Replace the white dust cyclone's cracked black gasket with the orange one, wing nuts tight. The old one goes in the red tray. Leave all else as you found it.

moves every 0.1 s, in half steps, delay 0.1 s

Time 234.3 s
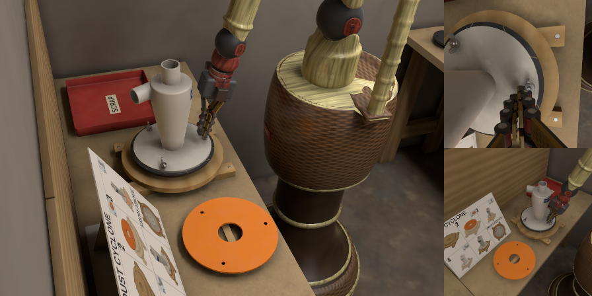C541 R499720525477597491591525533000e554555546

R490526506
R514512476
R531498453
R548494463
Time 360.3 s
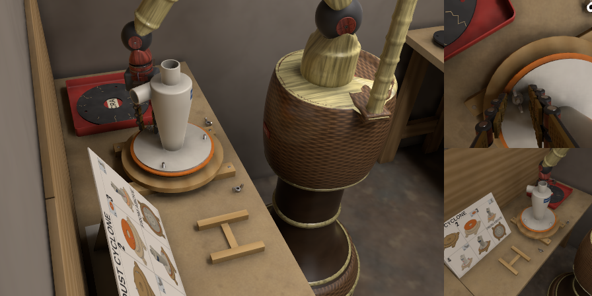C541 R461725535508599493599492488034e519573550

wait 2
R501494502
R501476502
R499458505
R484450525501496502500
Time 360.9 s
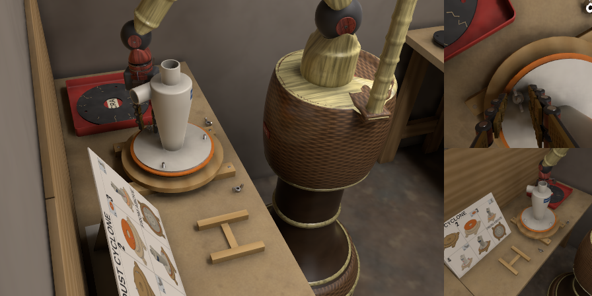C541 R461723535508599493599491488034e520572551

R477458548501492502500
R502476568503484505500
R539492581504472507500
R569498580507466508500
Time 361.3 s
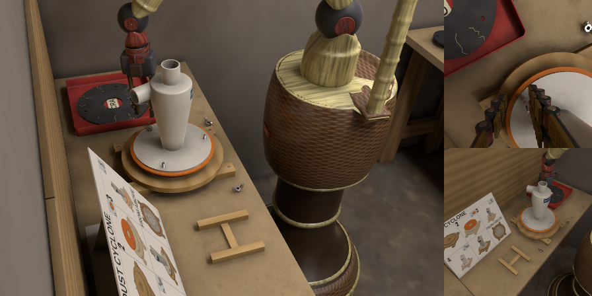C541 R458715544506600494600494495034e524567555

R579498570507466508500
R587500556506464506500
R593502546505464504500
R598502534503464501500
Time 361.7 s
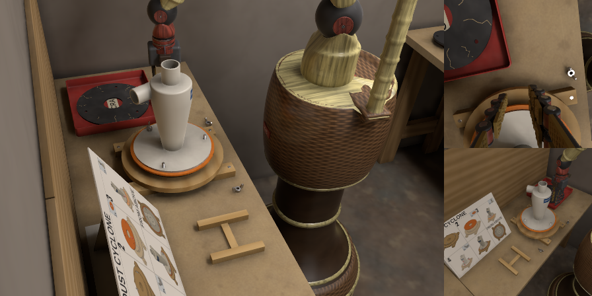C541 R474715559501600498598499521034e535561561

R603504527502466499500
R601514520502466499500
R595530517502470499500
R566554511502480499500
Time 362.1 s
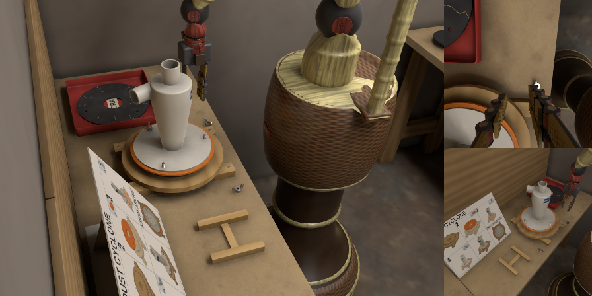C541 R496717566500600499589500545034e546556564

R533572506502488499500
R513566502
R504546502
R503520501
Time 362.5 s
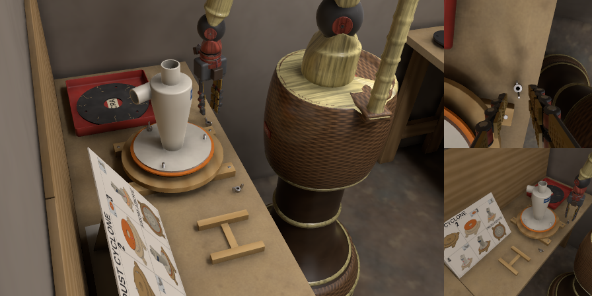C541 R505731567501600500584499555034e539563565

hold
hold
hold
hold
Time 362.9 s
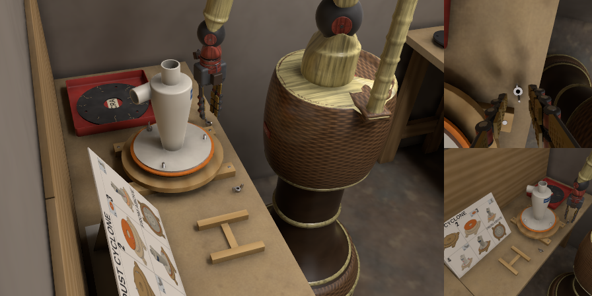C541 R505734567501600500584499555034e537565565

hold
R501498502
R501498502
hold
hold
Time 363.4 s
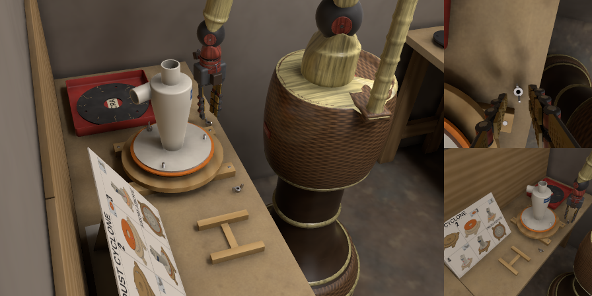C541 R505734567501600500584499555034e537565565

R500510500500490500500
R500524500500482500500
R503530501500486500500
R503528501
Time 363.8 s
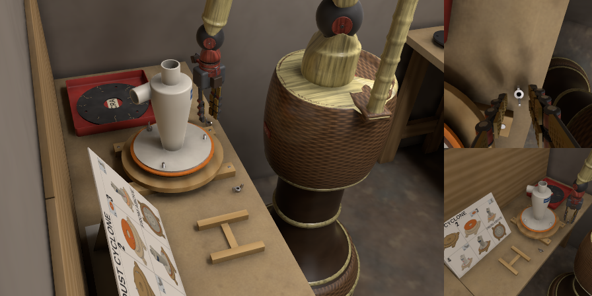C541 R504738567501600500579499561034e534568565

R503524501
R501520502
R503510501
hold
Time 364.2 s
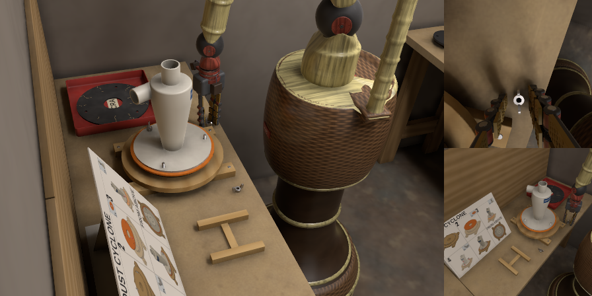C541 R505743567501600500578499562034e529572566

hold
R503500501500500500466
hold
hold
hold
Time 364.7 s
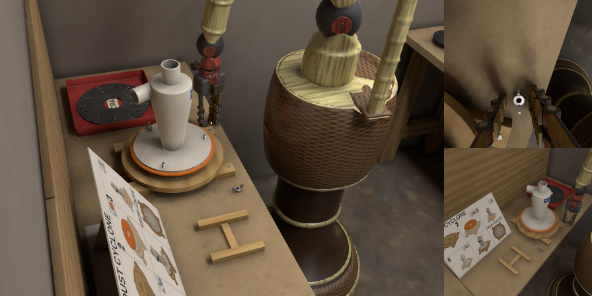C541 R505743567500600500578499562034e529573566

hold
hold
hold
R503498501
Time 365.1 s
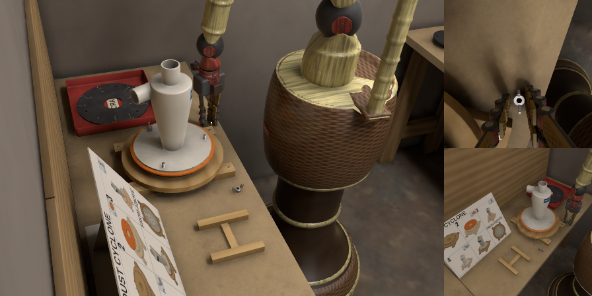C541 R505744567501600500578499562019e529573566

hold
hold
hold
hold
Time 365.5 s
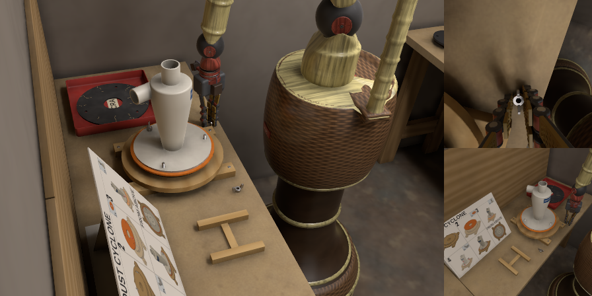C541 R505744567501600500578499562015e529573566

R501474502
R501448502
R502420499498500501500
R503404494
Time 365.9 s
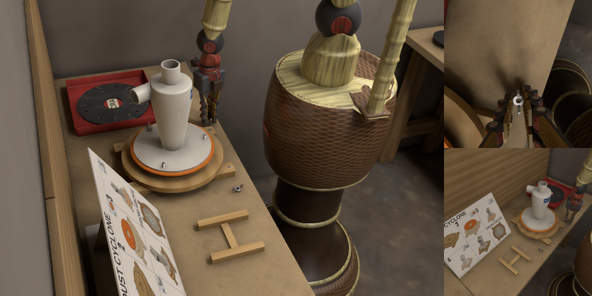C541 R505739567500600500578499562015e533569566

R507406473500508500500
R511420447498516501500
R515450418497522502500
R518478398497526502500
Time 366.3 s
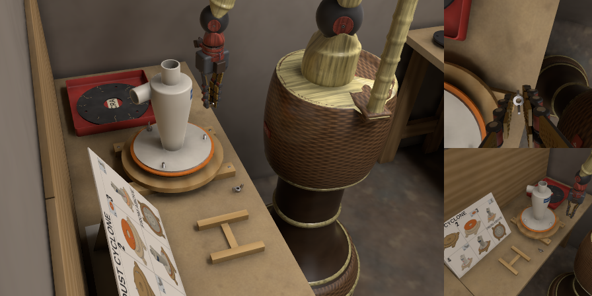C541 R506720562499600500582501557015e550555562

R519496392495528503500
R516498394493528504500
R508500408495520503500
R494504425496512500500
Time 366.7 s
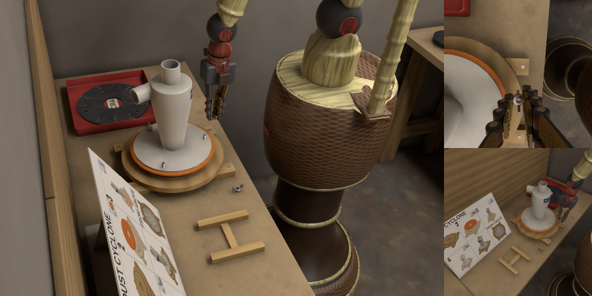C541 R509717539496600500592504539015e555553552

R483506443496506500500
R480506461
R488502479
hold
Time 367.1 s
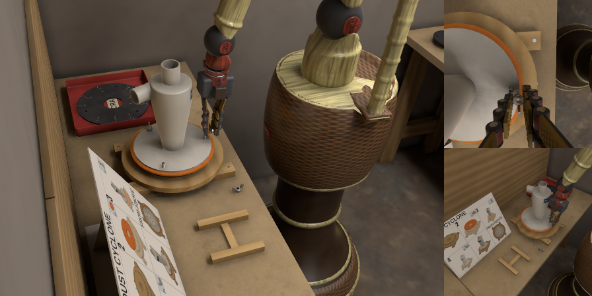C541 R506719526495600499594505534015e552555545

hold
hold
hold
hold
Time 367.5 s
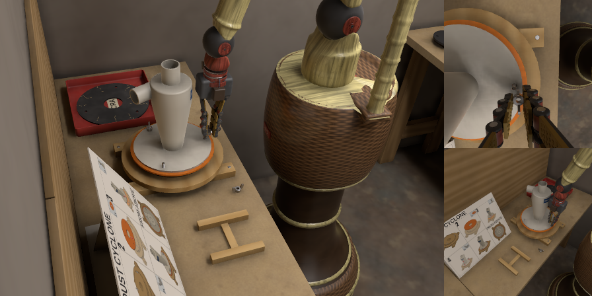C541 R506719525495600498594506534015e551555545

R499498503
R496500505
R495502507
R493502508
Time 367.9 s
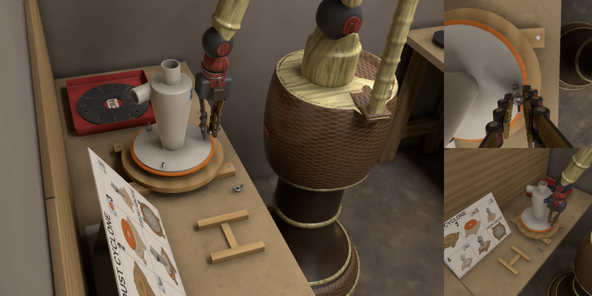C541 R505719525495600498594506534015e551556545

R493500508
R493500508
R495502507
R495502507
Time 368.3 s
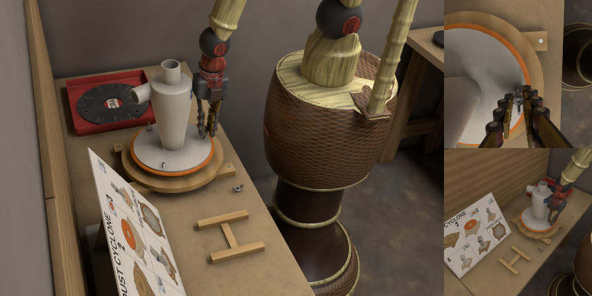C541 R504720527495600498594505534015e549557545

R497504506
R499506503
R501508502
R501508502
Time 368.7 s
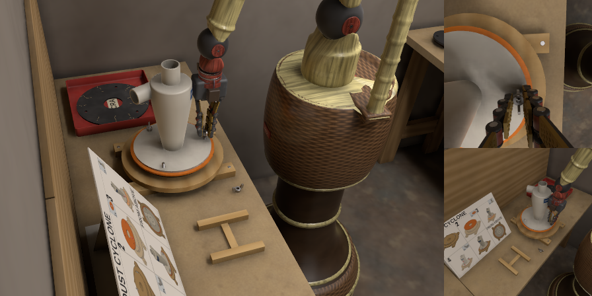C541 R503722527495600498594505534015e547558545

R501510502
R501508502
R501504502
hold
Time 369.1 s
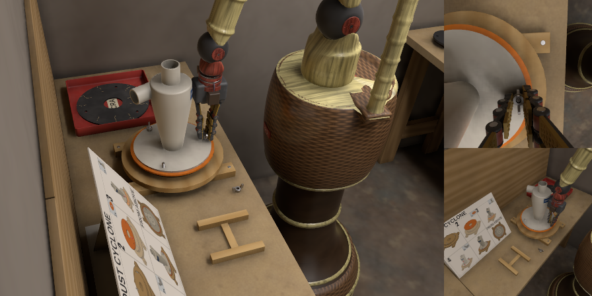C541 R503724527495600498594505534015e546559544

hold
R501498502
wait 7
R501496502500500500513
hold
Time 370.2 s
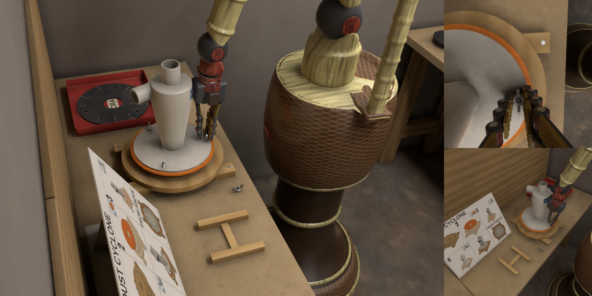C541 R503724527495600498594505534015e546559544

hold
hold
hold
hold
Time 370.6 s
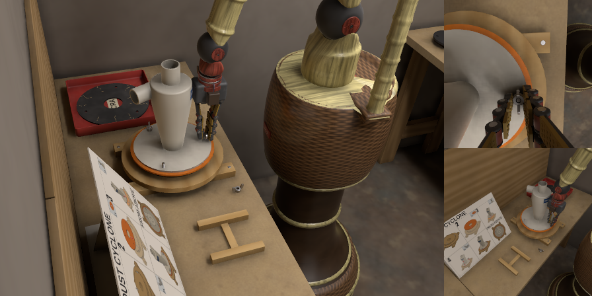C541 R503724527495600498594505534018e546559544

R502498503
hold
R501494502
R501480502499500503500
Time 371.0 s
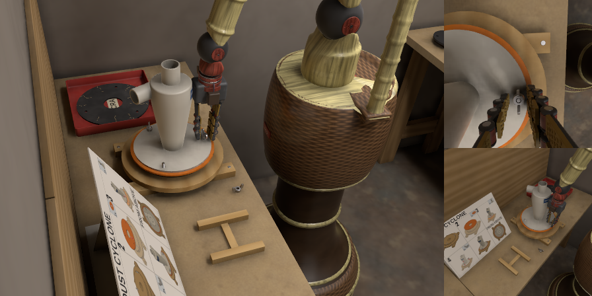C541 R503724528495600498594505534028e546559544

R504468502497500506485
R516470512495500515500
R526480522493500520472
R530488524491500521500
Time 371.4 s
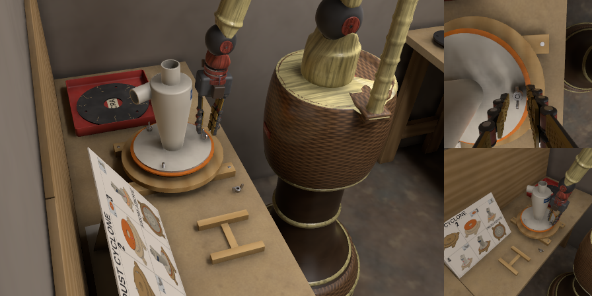C541 R505719529487599496593513534026e552555547

R525494520492500518500
R514498513497500511500
hold
hold
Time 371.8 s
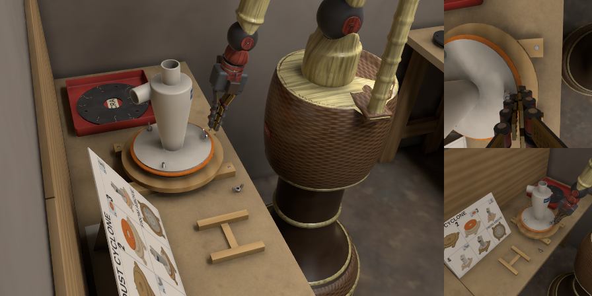C541 R509718532476597492591525533000e560554550

hold
hold
hold
R504496502
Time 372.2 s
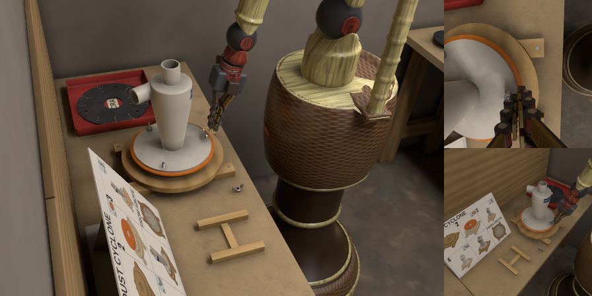C541 R509718532477597492591525533000e560554550

R504496502
Re512506505
Re512508505
Re513508506
Re513508506
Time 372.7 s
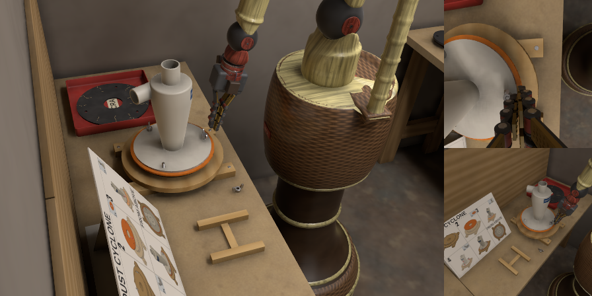C541 R509718532477597492591525533000e560553550

Re513508506
hold
R501504502
R501516502
R502522503
R502522503
R503514485498500501500e477510481
